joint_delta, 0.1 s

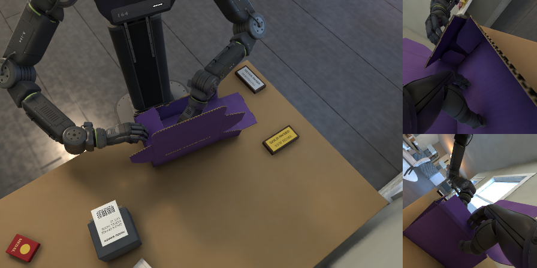R joints 19 51 -39 95 131 -53 -100, 440 -142 86, 19 61 -77, -2 79 62, 37, tips 13 16 104, 18 68 105, 3 63 105, -10 63 102, -23 65 92. L joints 30 33 -60 108 38 -55 -13, 441 30 15, 20 6 -98, -35 94 -1, 69, tips 13 1 104, 18 -81 105, 3 -81 105, -11 -81 102, -23 -82 89. Torso joints 735. Base. Camera 970 -151 1038, -43 19 -88, 38 92 1

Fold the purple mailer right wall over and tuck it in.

R500499505480504483488497t500499500i501494501m500500500r500500500l500500500 L498497496486498505496505t502503499i502497500m500500500r500500500l500500500 T499 B500500500
